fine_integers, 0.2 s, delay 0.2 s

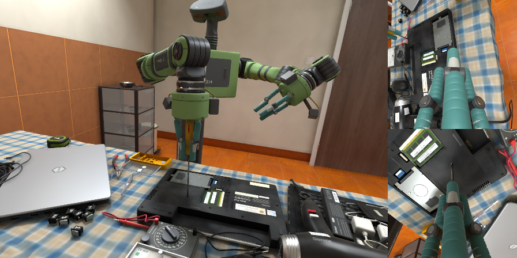R 609 -378 143, 4 1 -100, 67 -74 2, 13. L 546 -99 218, -29 -73 -62, -86 49 -17, 24. Camera 1033 -600 340, -85 46 -27, 46 88 6
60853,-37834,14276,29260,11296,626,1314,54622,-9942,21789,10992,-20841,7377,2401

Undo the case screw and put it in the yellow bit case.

61351,-37475,14690,29211,11251,-322,0,54571,-9901,21772,10989,-20841,7383,2400
